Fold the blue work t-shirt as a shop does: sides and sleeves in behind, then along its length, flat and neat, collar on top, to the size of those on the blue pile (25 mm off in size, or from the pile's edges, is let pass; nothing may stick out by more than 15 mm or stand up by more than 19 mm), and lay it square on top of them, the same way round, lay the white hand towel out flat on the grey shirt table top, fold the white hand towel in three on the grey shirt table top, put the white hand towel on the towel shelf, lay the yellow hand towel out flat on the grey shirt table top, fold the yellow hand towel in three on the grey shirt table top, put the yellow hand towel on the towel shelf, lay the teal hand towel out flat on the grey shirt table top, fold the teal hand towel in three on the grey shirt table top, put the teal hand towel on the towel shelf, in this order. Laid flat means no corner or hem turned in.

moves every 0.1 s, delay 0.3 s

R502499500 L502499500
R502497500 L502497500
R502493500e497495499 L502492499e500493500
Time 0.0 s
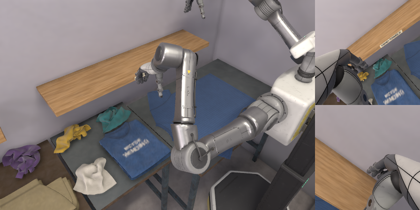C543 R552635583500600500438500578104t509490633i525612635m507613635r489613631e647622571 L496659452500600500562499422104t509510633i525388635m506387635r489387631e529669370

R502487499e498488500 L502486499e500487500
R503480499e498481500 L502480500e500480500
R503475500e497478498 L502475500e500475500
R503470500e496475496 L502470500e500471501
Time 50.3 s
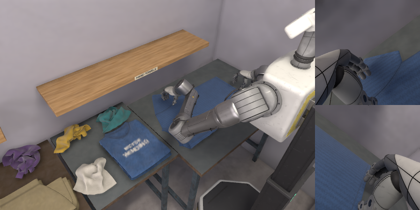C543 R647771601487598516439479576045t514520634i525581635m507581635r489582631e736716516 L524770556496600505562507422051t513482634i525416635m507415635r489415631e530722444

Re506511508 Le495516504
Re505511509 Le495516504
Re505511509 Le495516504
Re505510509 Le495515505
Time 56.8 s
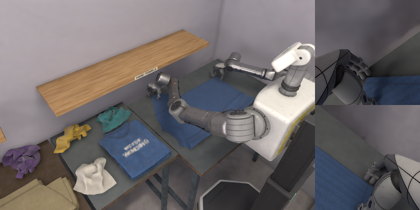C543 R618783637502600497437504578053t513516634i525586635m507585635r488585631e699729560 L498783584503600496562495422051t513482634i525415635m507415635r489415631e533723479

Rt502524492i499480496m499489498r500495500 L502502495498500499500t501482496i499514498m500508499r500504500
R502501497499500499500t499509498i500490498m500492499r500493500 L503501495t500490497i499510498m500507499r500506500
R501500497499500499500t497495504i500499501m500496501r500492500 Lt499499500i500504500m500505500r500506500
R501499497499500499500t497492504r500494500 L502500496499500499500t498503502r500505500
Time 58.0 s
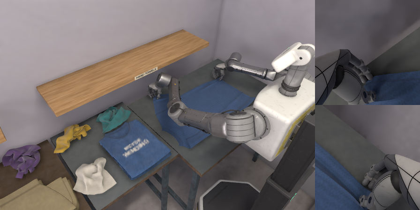C543 R620783635504600495437507578025t515530634i525570635m506573635r488573631e701729560 L500783581504600494562493422027t515470634i525427635m506426636r489428631e531724476

R503502496498500498500t502524489i499485495m500491497r500498500 L503503496498500498500t503472487i498517494m500508497
Rt501519491i499487496m500492498r500498500 L502501496t501479490i499513496m500507498r500501500
R502501496498500499500t501516493r500498500 L501501496498500498500t501480490r500502500
R501501497498500498500t501518491i498485495m500494498r500498500 L501501497498500498500t501480490i498515495m500504499r500503500
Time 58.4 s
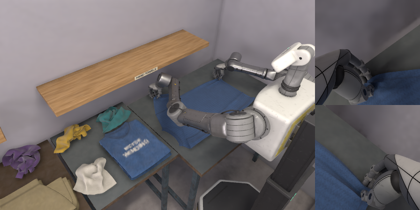C543 R620783634505600493438509578001t519549630i524565634m506568634r488567631e701729560 L501784581505600493562491422001t519452630i524437633m506433633r489432631e531724476

R501502497498500497500t501520490i498483494m500493498r500497500 L502502497497500498500t501480490i498517494m500505499r500503500
R502502497497500497500t502521489 L502502497497500498500t501479489r500503500
R502502496t502522488i498481493m500492497r500498500 L502502496497500498500t502479489i497518494m499505499r500503500
R502503495498500498500t502522488r500498500 L503502495498500498500t502479489i497519493m499506498
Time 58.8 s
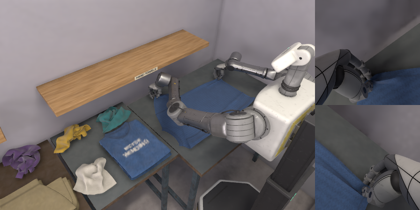C543 R621783633507599491438511577000t519551630i525565634m506564633r489565631e701728561 L501783580508599491562488422000t519449629i524436634m507437632r489435631e531723477

R502503495t502522488 L503502495t502478488
R502503495t502522488m500492497 L502502495t502477488i497520492m500506498r500501500
Rt502522488i496480493r500499500 Lt502478488r500501500
Rt502522488 Lt502477488r500501500
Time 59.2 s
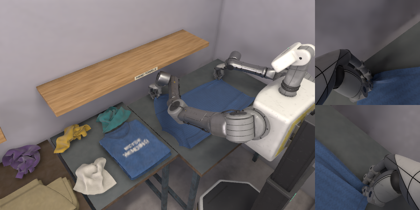C543 R622783633509599488438515577000t519552630i526565634m506563634r489562631e700727561 L502783579510599488562485423000t519449630i525436634m506439633r489438631e531722478

R502503498t502523487i496480492m499491496r500499500 L501503497t502477488m500506498r500502500
Rt502524487i496479491r500499500 Lt502477488
Rt502524487r500499500 Lt502477487i497521492m500507497
Rt502524487 Lt502477487
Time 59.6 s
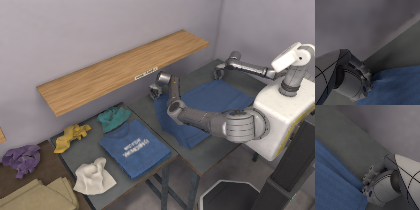C543 R622783632509599488438515577000t519551630i525565635m506563634r489560631e701727561 L502783579510599488562485423000t519448630i525436635m506439633r489440631e531723477

Rt502524487 Lt502476487
Rt502524487 Lt502476487m500508497r500501500
Rt502524487 Lt502476487i495521491
Rt502524487 Lt502476487
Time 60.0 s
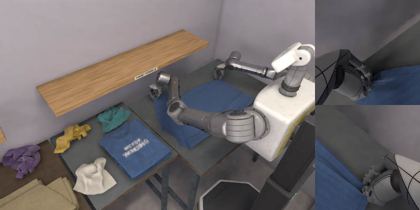C543 R622783632509599488438515577000t519552630i525565635m506562634r489560631e701727561 L502783579510599488562485423000t519448630i527437635m506439634r489441631e531723477

Rt502524486 Lt502475486
Rt502524486r500499500 Lt502475486
Rt502524486 L502503498t502475486
R502502498t502524486 L503501497501500501500t502475486
R502500497t502524486 L504498495503500502500t502475486
R503498497t502524486 L505495493504500504500t502475486
R503496497t502524486 L506491492505500505500t502475486
R502494497t502524486 L506489491506500505500t502475486
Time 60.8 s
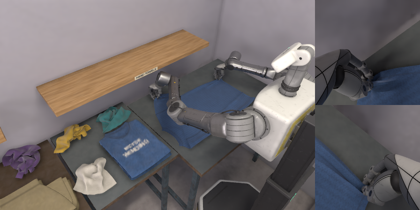C543 R622783632509599488438515577000t519552630i525565635m506562634r489559631e701727561 L502783579508599489562486423000t519448630i528438635m506439634r489442631e529725475

R501493497t502524486 L507488491507500505500t502475486r500501500
R501493497t502524486 L507487489508500506500t502475486
R501493497t502524486 L508486488509501506500t502475486
R502493497t502524486 L509484487509501507500t502475486
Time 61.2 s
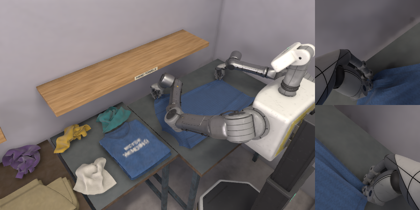C543 R623782631510599488438516577000t519552630i525565635m506562634r489559631e702726561 L504779577502600497563497422000t519448630i528438635m506439634r489442631e526731467

R502493497t502524486 L510483487509500508500t502475486
R503493496500500501500t502524486 L511482486510500508500t502475486
R502493496t502524486 L512482485510500507500t502475486m499509496e496511480
R502493495t502524486 L513482483507500506500t502475486
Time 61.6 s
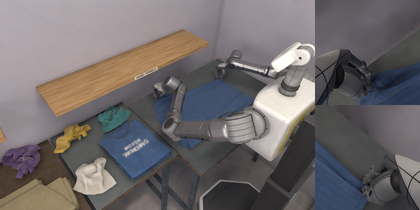C543 R623779631510599488438516577000t519552630i525565635m506562634r489559631e703726561 L507773573492599509562513422000t519448630i528438635m506439634r489443631e523738457

R502493495501500500500t502524486 L514482482504500503500t502475486
R503494494t502524486 L516483482t502475486
R503495494t502524486 L517484481t502475486
R504494495t502524486 L517484479t502475486
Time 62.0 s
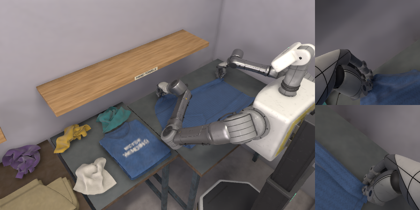C543 R624777629509599488438515577000t519552630i525565635m506562634r489559631e706725561 L512766567482596521560527425000t519448630i528438635m506439634r489443631e522742449

R505493496t502524486 L517484477t502475486
R505493495t502524486 L518485477499500499500t502475486i493521491e498501493
R504495494t502524486 L518486478t502475486
R505496493t502524486 L518488476t502475486
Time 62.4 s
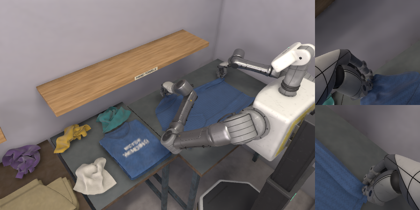C543 R626775628509599489438514577000t519552630i525565635m506562634r489559631e708724560 L519760559482596522560528425000t519448630i528437635m505439634r489443631e522744445

R505496492t502524486 L518491475498500500500t502475486i496523490
R504496492501500501500t502524486 L519492474t502475486
R504497493t502524486 L519494474498500499500t502475486
R504498493t502524486 L520497474t502475486e503507491
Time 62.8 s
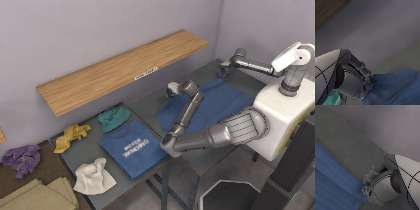C543 R628773626509599489438514577000t519552630i525565635m506562634r489559631e711723559 L526755550483596522560528425000t519448631i524436636m505440634r489443631e522746441

R505498494t502524486 L520500474498500499500t502475486e503507491
R505498494t502524486 L521503473497500498500t502475486e505508492
R505498494t502524486 L521504473496500496500t502475486e507509493
R505499494t502524486 L520507474495500496500t502475486
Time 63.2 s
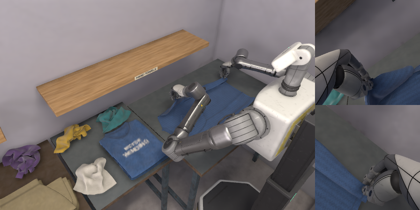C543 R629773623508599490438513577000t519552630i525565635m506562634r489559631e714723557 L534753540483597520560526424000t519448631i519435636m505440634r489443631e524749437

R505500493t502524486 L518509476495500496500t502475486
R504500494t502524486 L518510478494500496500t502475486
R504501495501500501500t502524486 L517510479495500496500t502475486
R504501495t502524486 L515511480495500497500t502475486
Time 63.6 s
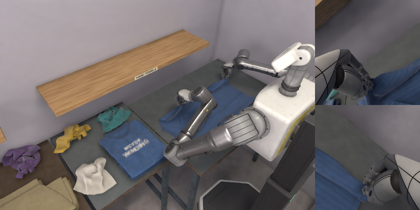C543 R631773621508599490438513577000t519552630i525565635m506562634r489559631e717723556 L542755529488598515561520423000t519448631i519435636m505440634r489443631e527754433

R504502494t502524486 L514512481495500497500t502475486
R503502494t502524486 L514513482495500496500t502475486e506506492
R502503494t502524486 L514514483496500496500t502475486
R502502495t502524486 L512514483496500497500t502475486
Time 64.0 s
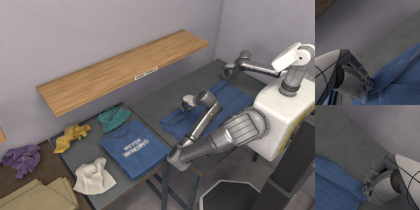C543 R633773619507599490438512578000t519552630i525565635m506562634r489559631e719723554 L549760521492599509562512422000t519448631i518435636m505440634r489443631e531758429

R503503496t502524486 L511514485496500497500t502476486
R503503496t502524486 L511514487496500497500t502476486
R503503496501500500500t502524486 L510514488496500497500t502476486
R502502497t502524486 L508513489497500497500t502476486
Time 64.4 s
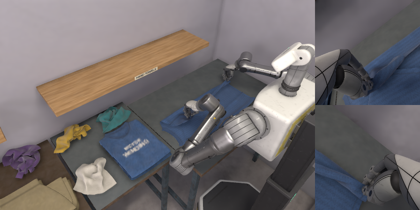C543 R634775618507599490438512577000t519552630i525565635m506562634r489559631e721724553 L555766514497600503562504422000t519447631i518434636m505440634r489443631e534760425

R502503497t502524486 L507512490497500497500t502476486m501507497
R501503497t502524486 L506511491497500498500t502476486
R501503497t502524486 L505511493497500498500t502476486
R501503497t502524486 L504509494498500498500t502476486
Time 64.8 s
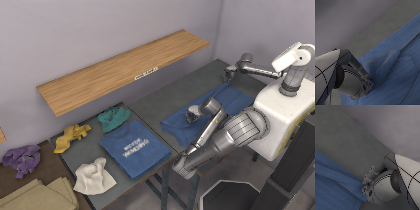C543 R635776617507599491438511578000t519552630i525565635m506562634r489559631e722725552 L559772509501600498563498422000t519447631i518434636m505440634r489443631e537763421

R501503498t502524486 L503508495498500498500t502476486
R501503498t502524486 L503507495t502476486
R501503498t502524486 L502505496499500499500t502476486e498499498
Rt502524486 L501502497499500499500t502476486
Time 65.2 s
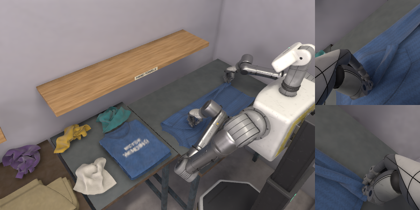C543 R636778616507599491438511578000t519552630i525565635m506562634r489559631e722726551 L561776507504600494562493422000t519447630i518434636m506440634r489443631e539764419

R500499499t502524486 L500500498t502476486
Rt502524486 Lt502476486
Rt502524486 Lt502476486
Rt502524486 Lt502476486
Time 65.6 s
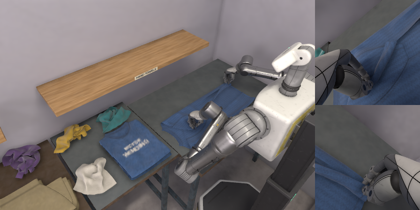C543 R636780616507599491438511578000t519552630i525565635m506562634r489559631e722726551 L562778506506600492562491422000t519447630i518434636m506440634r489443631e538764418

Rt502524486 Lt502476486
Rt502524486 Lt502476486
Rt502524486 L499500500t502476486
Rt502524486 Lt502476486
Rt502524486 Lt502476486
Rt502524486 Lt502476486
Rt502524486 Lt502476486
R501498498t502524486 Lt502476486
